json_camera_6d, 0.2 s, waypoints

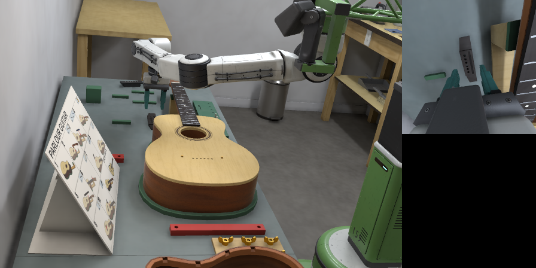R -179 -110 1872, -12 90 42, 98 4 20, 50. Base. Camera 1624, 12 -90 -41
{"arm": {"position": [-0.179, -0.110, 1.872], "rotation": [-0.162, -0.431, 0.888, 0.979, 0.040, 0.199], "gripper": 0.050}, "base": [0.000, 0.000, 0.000]}

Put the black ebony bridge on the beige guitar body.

{"arm": {"position": [-0.181, -0.100, 1.876], "rotation": [-0.163, -0.431, 0.888, 0.979, 0.040, 0.199], "gripper": 0.050}, "base": [0.000, 0.000, 0.000]}
